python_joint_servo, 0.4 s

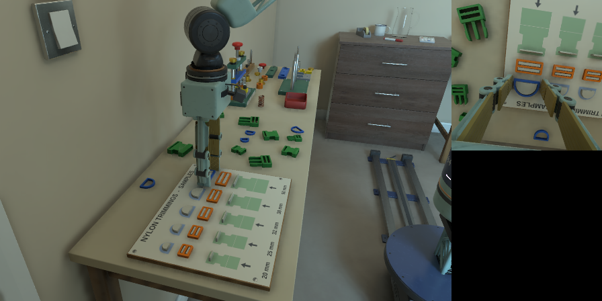R joints -30 52 75 0 53 29, 847 470 35, 0 0 -100, -1 100 0, 65. Torso joints 20. Camera 605 1148 484, 24 -84 -48, -96 -28 1
arm.servo_j([-0.521, 0.900, 1.308, 0.002, 0.932, 0.512])
arm.gripper.move(0.065)
torso.move(0.020)

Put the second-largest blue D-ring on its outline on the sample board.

arm.servo_j([-0.519, 0.877, 1.305, 0.002, 0.958, 0.502])
